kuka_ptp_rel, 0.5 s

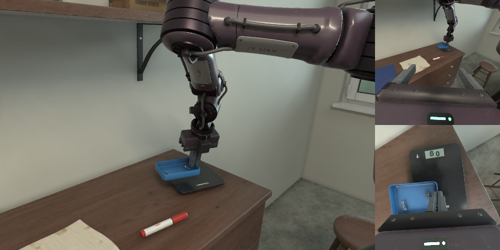R joints 95 7 118 103 47 -13 52, 320 -599 894, 11 -29 -95, -93 -36 0, 2. L joints 0 47 7 134 -69 20 -130, 362 75 1121, 11 -94 -32, -99 -10 -5, 110. Torso joints 785. Camera 399 216 1290, -6 -95 -32, -100 5 5

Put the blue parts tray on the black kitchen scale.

R: PTP_REL {A1 -4.45, A2 11.03, A3 -1.36, A4 -5.67, A5 4.23, A6 -3.85, A7 -9.09}
R: GRIP(0.0)
L: PTP_REL {A1 0.13, A2 0.01, A3 -0.12, A4 -0.19, A5 -0.01, A6 0.04, A7 -0.06}
